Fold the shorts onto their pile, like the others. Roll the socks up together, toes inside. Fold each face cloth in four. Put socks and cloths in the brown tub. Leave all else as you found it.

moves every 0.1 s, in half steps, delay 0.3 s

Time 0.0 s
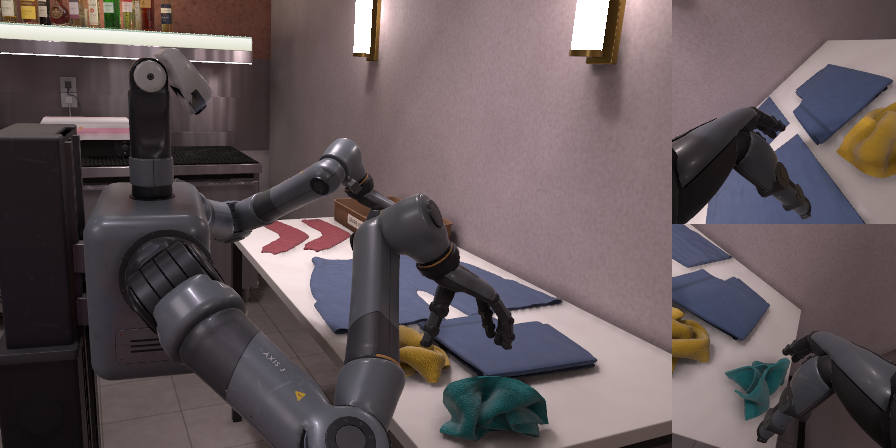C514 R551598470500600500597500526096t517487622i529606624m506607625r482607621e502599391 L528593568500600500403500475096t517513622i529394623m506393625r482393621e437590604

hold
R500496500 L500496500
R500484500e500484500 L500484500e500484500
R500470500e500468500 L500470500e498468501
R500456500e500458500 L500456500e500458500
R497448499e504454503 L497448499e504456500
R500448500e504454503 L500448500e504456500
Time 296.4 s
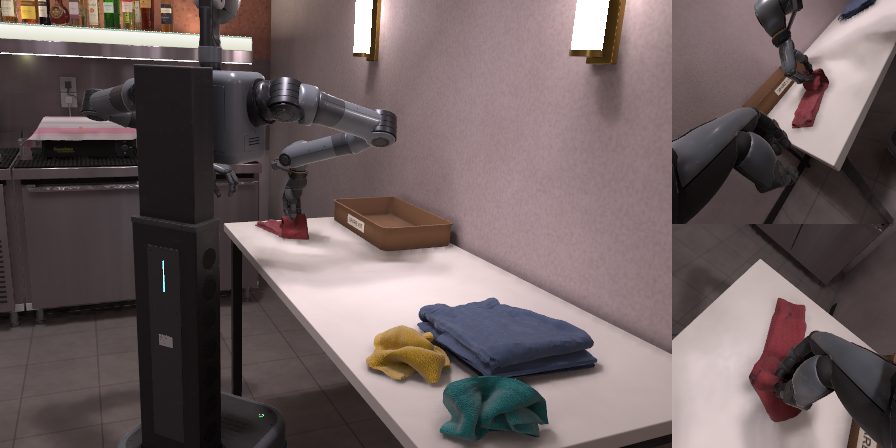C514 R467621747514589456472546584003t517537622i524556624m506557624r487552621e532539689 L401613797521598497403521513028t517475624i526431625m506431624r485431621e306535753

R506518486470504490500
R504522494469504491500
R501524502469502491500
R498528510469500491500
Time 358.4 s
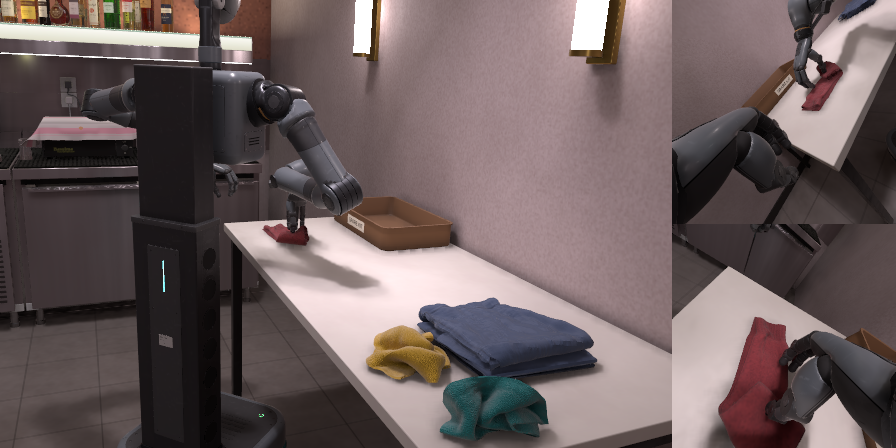C514 R468629743501599489492511599057t517510623i527583625m506584625r484583621e505578641 L401613796521598497403521513028t517475624i526431625m506431624r485431621e306535753

R508488489489514501500
R506494486496514500500t500498500i500503500m500503500r500502500
R503498479502512499500t500498500r500502500
R502500472505512497500t500498500r500502500
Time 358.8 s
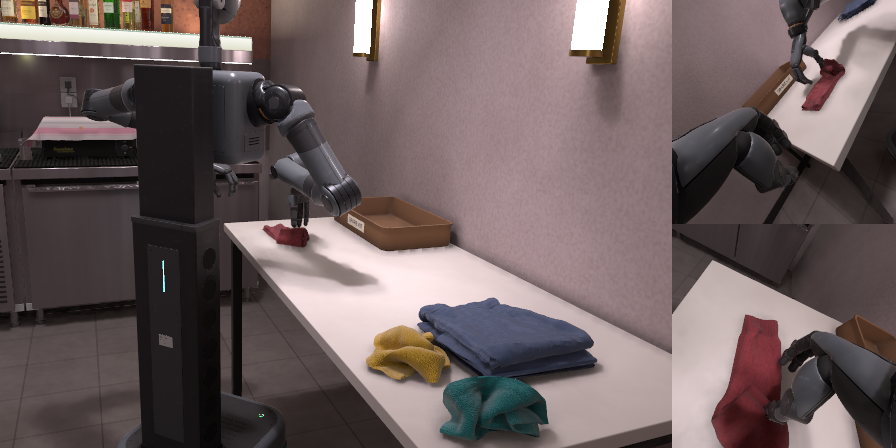C514 R470624742498598479505521598058t517509623i527584625m506584625r484584621e505580645 L401614796521598497403521513028t517475624i526431625m506431624r485431621e306535753

R500500469506512499500t500497500i500503500m500503500r500503500
R500500469506512499500i500502500m500502500
R500502473510510497500t500497500i500503500m500503500r500503500
R498504479513508498500
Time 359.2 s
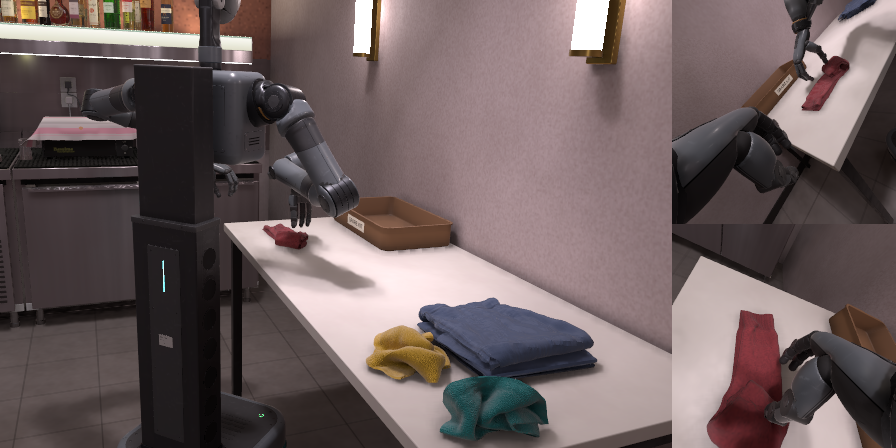C514 R471624737497598481515520597063t517507623i527586625m506587625r484587621e503580640 L401613796521598497403521513028t517475624i526431625m506431624r485431621e306535753

R497512481516506496500t500497500i500503500m500503500r500503500
R498518483518506495500
R497522486520504495500t500498500
R498522492520502495500
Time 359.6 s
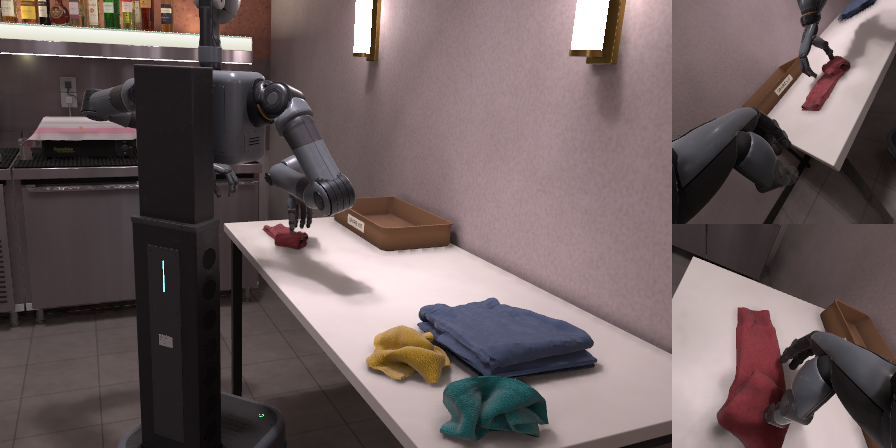C514 R471624732497599489522512597069t517504623i527589625m506589625r484590621e500577630 L401613796521598497403521513028t517475624i526431625m506431624r485431621e306535753

R500520496520502495500e483486471
R501520497518500495500t500501500i500499500m500499500r500499500e482488473
R498520496519500497500e475490472
R498518496519500497500
